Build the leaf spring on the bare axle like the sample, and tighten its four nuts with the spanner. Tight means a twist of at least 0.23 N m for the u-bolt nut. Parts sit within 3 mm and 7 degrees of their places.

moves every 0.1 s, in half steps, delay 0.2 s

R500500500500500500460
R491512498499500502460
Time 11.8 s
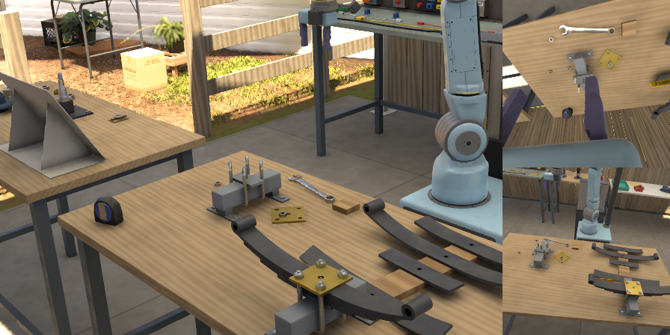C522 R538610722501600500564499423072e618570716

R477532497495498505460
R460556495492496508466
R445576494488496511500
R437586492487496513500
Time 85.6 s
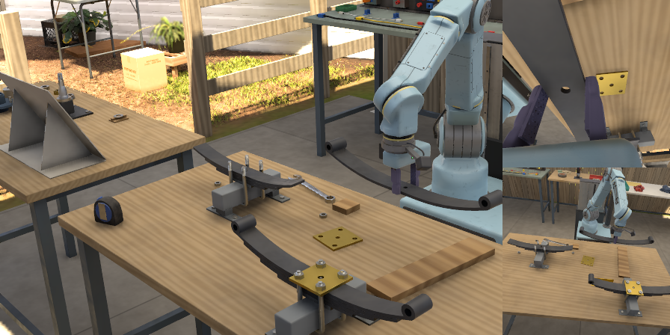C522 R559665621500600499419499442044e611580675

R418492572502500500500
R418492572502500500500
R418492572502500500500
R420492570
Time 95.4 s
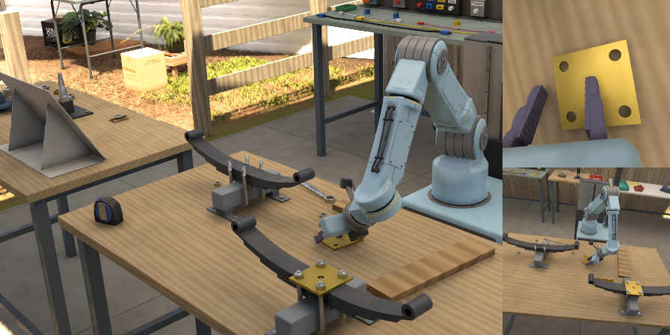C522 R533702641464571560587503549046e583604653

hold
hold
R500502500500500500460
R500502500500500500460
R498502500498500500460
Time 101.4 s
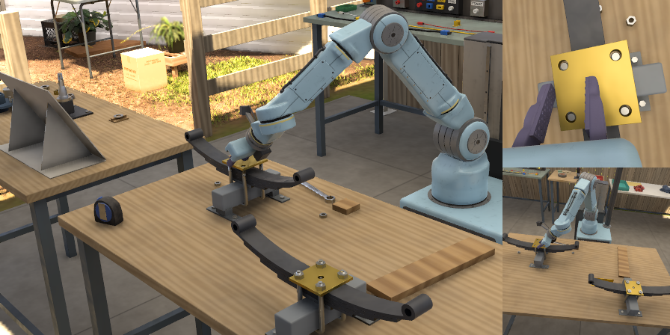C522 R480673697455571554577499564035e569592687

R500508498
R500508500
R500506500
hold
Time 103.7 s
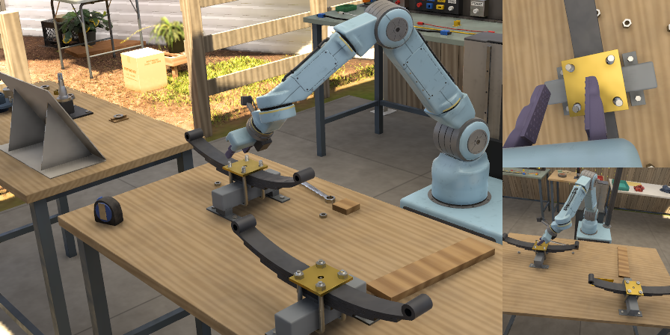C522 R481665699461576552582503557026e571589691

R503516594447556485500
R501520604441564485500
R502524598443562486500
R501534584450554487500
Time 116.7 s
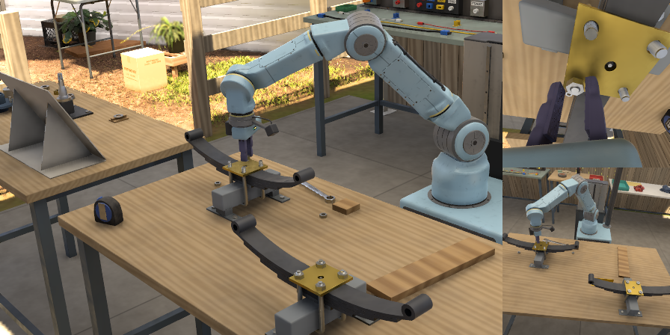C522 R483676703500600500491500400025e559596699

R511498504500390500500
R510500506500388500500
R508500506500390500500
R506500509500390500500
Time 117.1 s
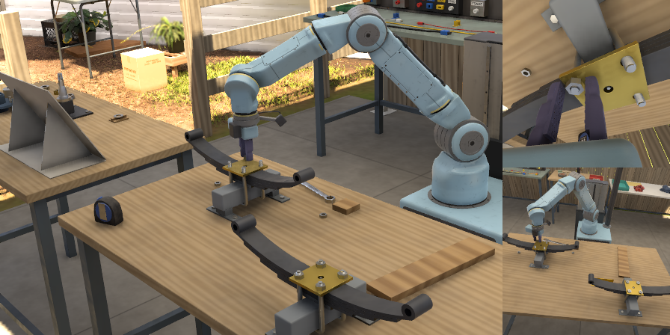C522 R485676704500600500559500419025e560594706

R505500511500392500500
R505500511500390500500
R503500512500392500500
R498500511500390502500
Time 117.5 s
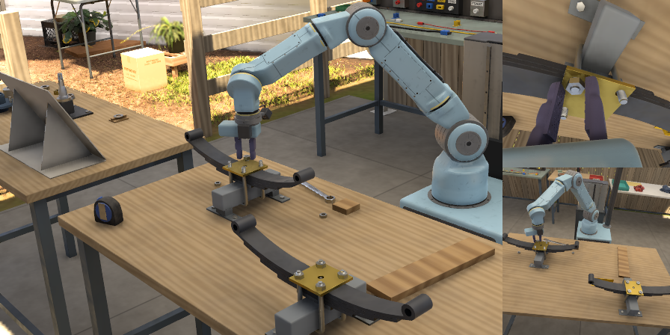C522 R486675706501600500600499500025e561593713

R494500512500390500500
R494500510500394500500
R493500506500410500500
R492500500500422500486
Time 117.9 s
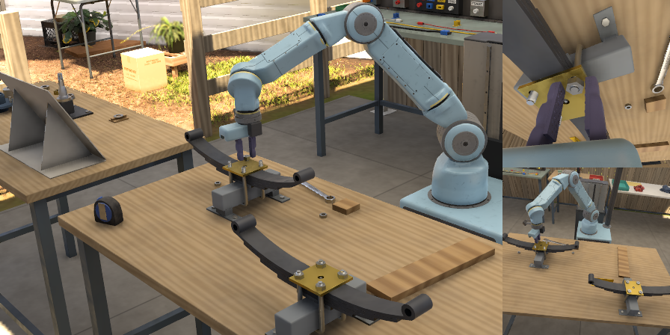C522 R485675708500600500576500565025e560594720

R493500497500450500500
hold
R500500500
R500500500500500500500
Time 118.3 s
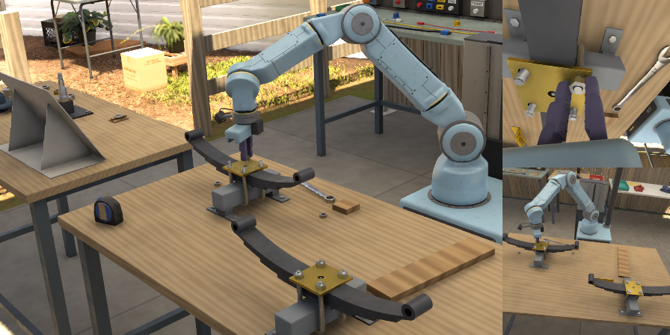C522 R484676708500600500546500589016e559595723

hold
R500500500500500500490
hold
hold
hold
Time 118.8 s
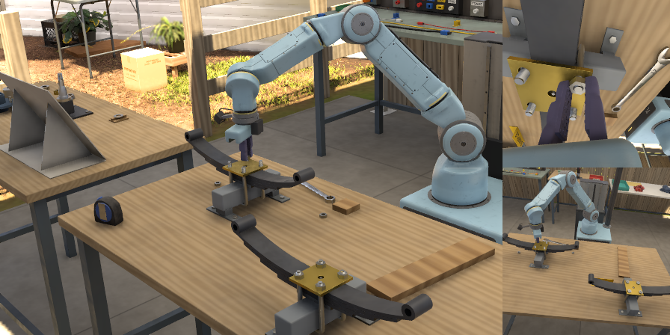C522 R484676708500600500546500589016e559595723

hold
R502500500500518500500
R502500500500544500500
R503500497500572500500
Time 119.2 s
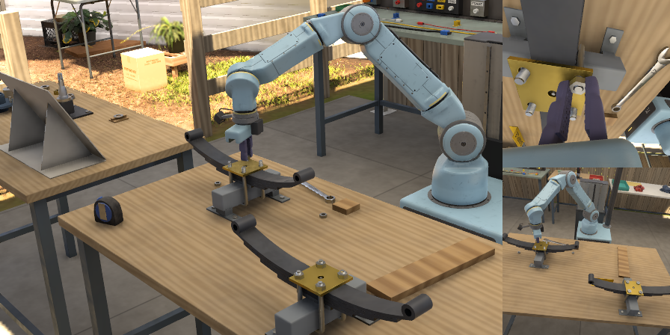C522 R484676708500600500550500586016e559595723

R505500495500596500500
R504500493500606500500
R503500493500610500500
R501500494500610500500
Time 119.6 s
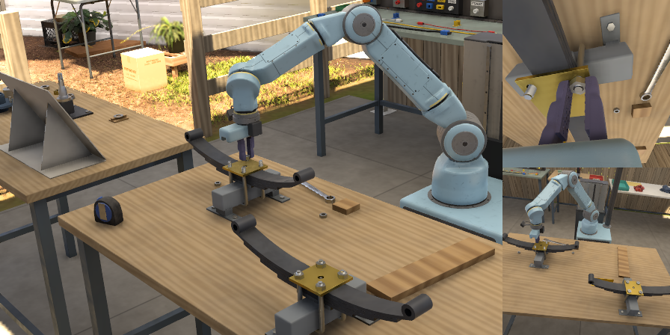C522 R485676707500600500593500538016e560594717

R500500492500608500500
R498500492500610500500
R496500493500610500500e501502461
R495500495500610500500e499504461
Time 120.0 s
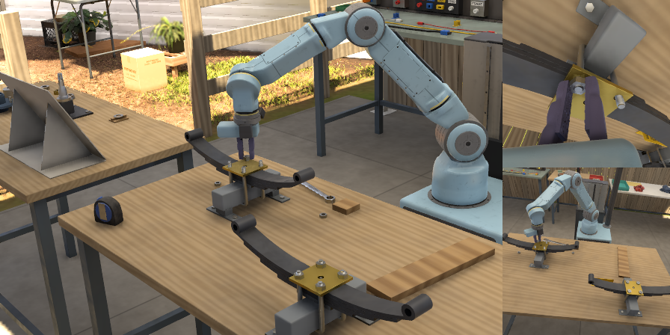C522 R485676705500600500590500457016e560594710

R495500495498610500500
R493500497498610500500
R493502497500612500500
R494502499500610500500
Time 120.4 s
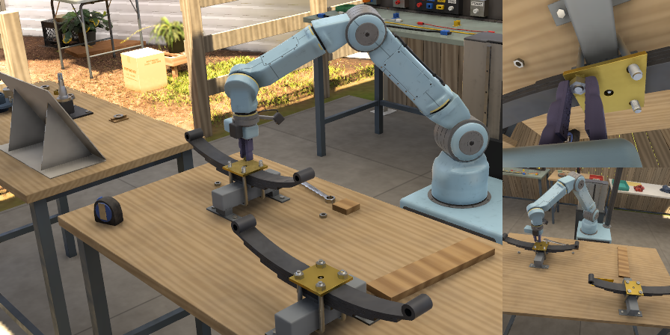C522 R484676704500600500529500404016e560595703

R494502501498610500500
R494502501498608500500
R495502503500608498500
R495502505498610499500
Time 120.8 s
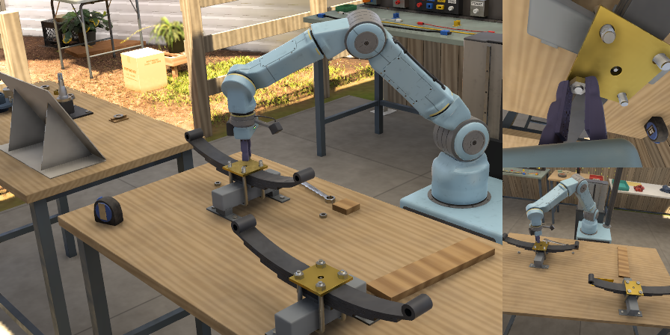C522 R482676705500600500449500414016e559597696

R497502505498610500500
R499502506500610500500
R499502506500610500500e495522460
R501502506498612500500
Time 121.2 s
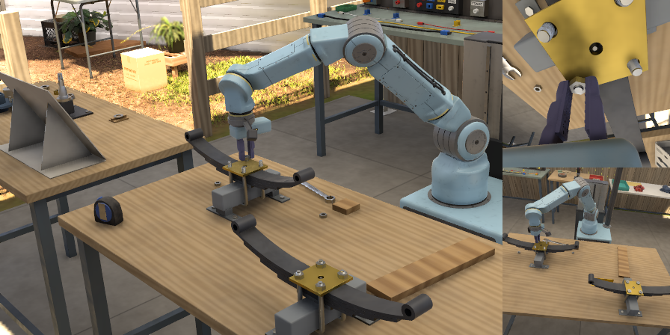C522 R481676706500600500402500479016e557601689

R503502505498608500500
R505502505500610500500
R505502505500610500500
R507504504498610500500
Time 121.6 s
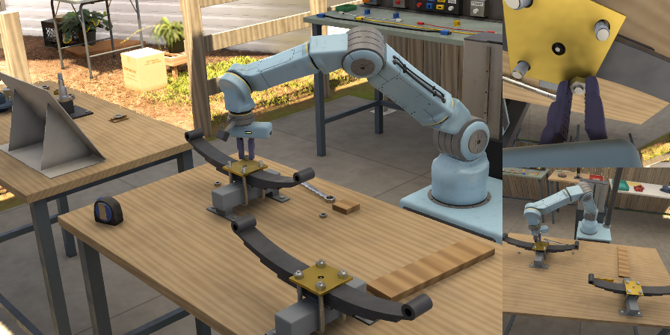C522 R481676707500600500413500549016e556606681

R509504502498608500500
R508504500500610500500
R510504500500610500500e492544455
R508504498500598500500
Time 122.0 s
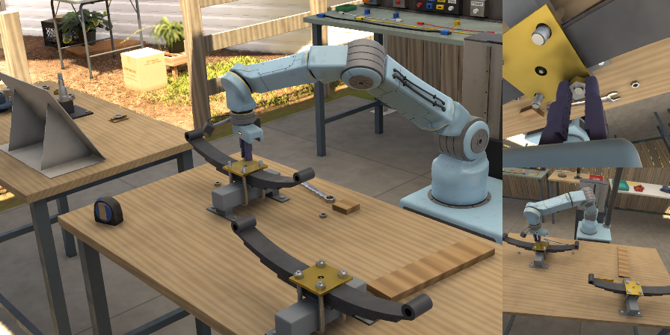C522 R483675708500600500488500599016e555612672

R508504498500580500500
R505504497500550500500
hold
hold
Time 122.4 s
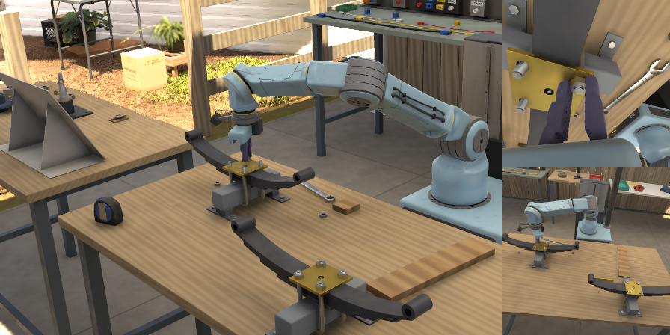C522 R484675708500600500545500589016e554619666

R500500500500500500500
hold
hold
hold
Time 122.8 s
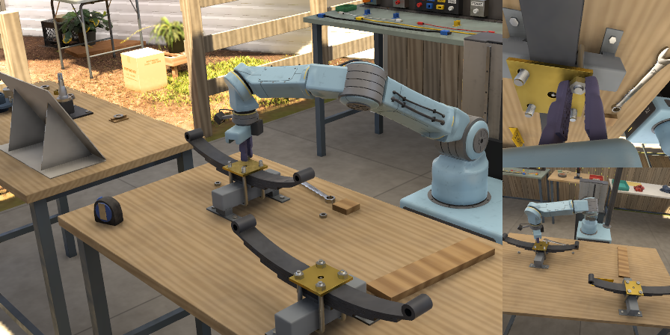C522 R484675708500600500547500589016e554619666

hold
R500500500500500500510
R500500500500500500509
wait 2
R500500500500484500500
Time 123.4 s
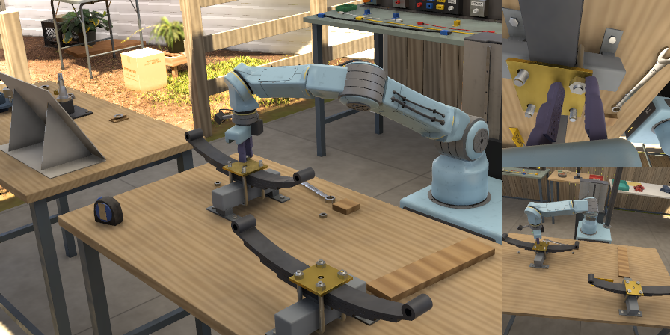C522 R484675708500600500547500589025e554619666

R499502504500460500500
R497504507498434500500
R493502506500410500500
R490498500500396500500
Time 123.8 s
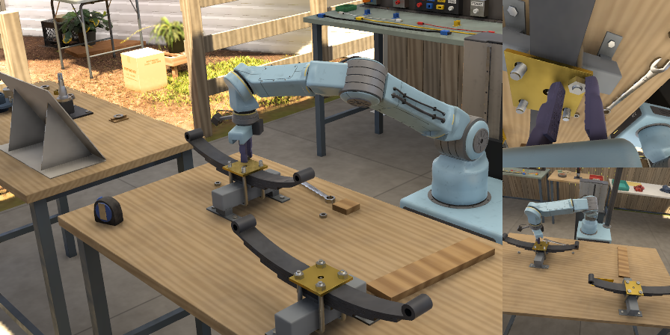C522 R484676709500600500520500598025e554616669

R489498496500392500500
R489500496500390500500
R490500494500390500500
R492498492500392500500
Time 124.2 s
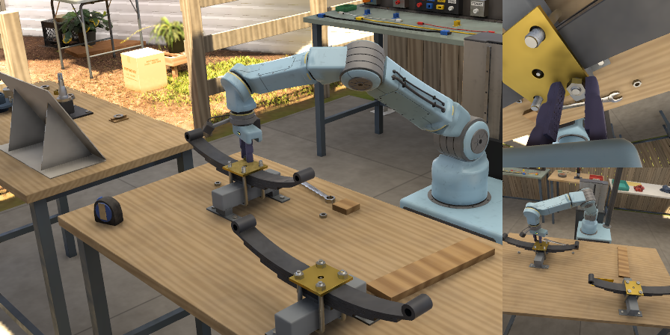C522 R481676708500600500434500575025e555608678

R496498491500392500500
R498500490500390500500
R499500488502392500500
R501500487502390500500
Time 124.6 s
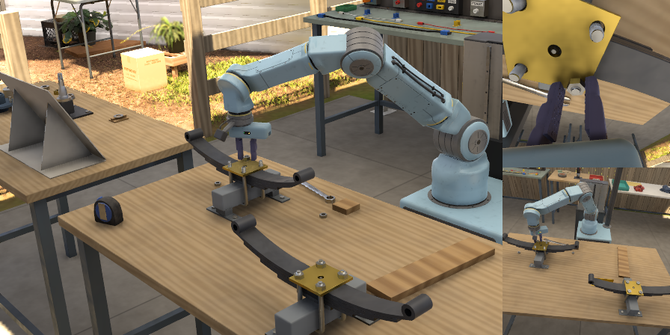C522 R480676706500600500400500503025e556603686

R504498489500390500500
R504500493500390500500
R506500492500390500500
R509500494500390500500
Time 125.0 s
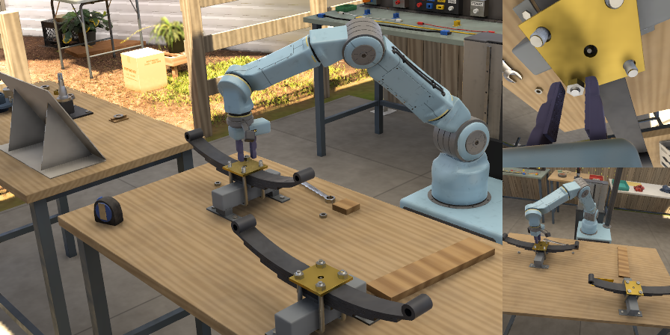C522 R481676704500600500431500428025e557599693

R511498495500392500500
R512500497500390500500
R512500499500390500500
R511500504500390502500
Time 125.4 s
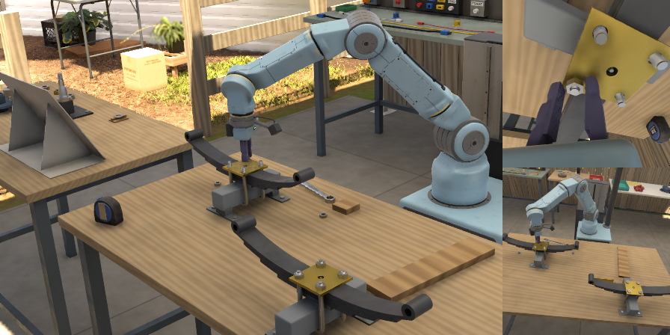C522 R483676703501600500506500400025e559596700

R510498506500390502500
R508500506502390500500
R508500506502390500500
R506500509500392500500
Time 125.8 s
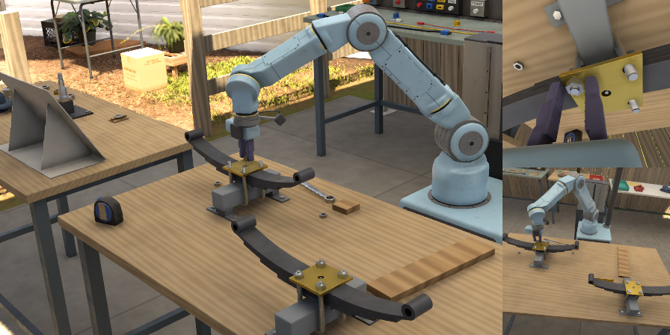C522 R485676704500600500578500437025e560594707

R505500511500390500500
R501500512500390500500
R499500513500390500500
R496500511500392500500
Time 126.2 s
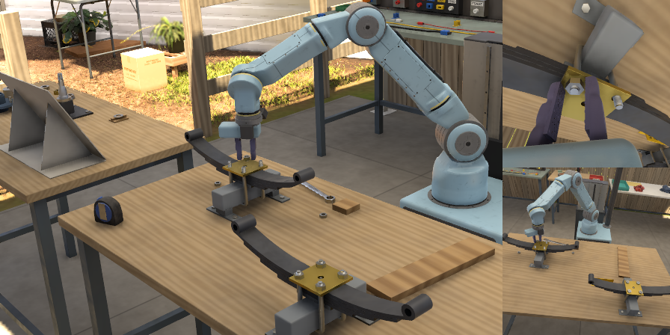C522 R486676707500600500599500515025e561593715

R494500510500394500500
R493500506500404500500
R492500502500418500500
R493500497500442500486
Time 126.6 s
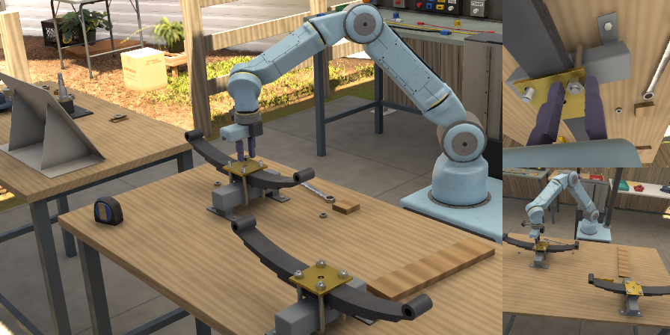C522 R485676708500600500562500578025e559594721

R496500499500472500500
hold
hold
hold
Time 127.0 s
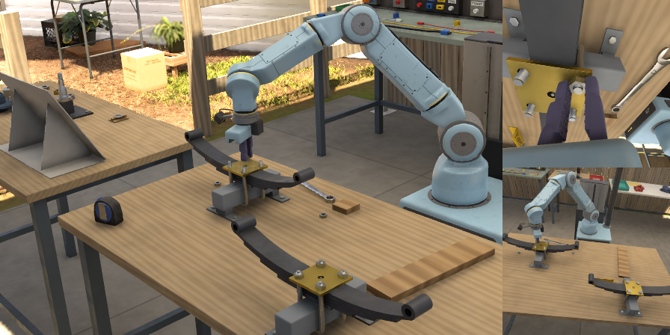C522 R484676708500600500546500589016e559595723

hold
R500500500500500500490
hold
hold
hold
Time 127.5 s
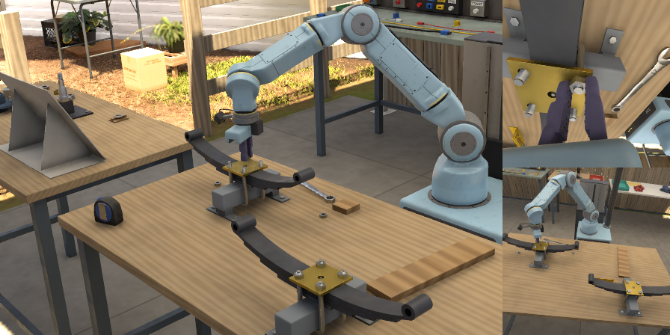C522 R484676708500600500546500589016e559595723

R500500500500512500500
R502500500500536500500
R503500497500562500500
R505500495500588500500
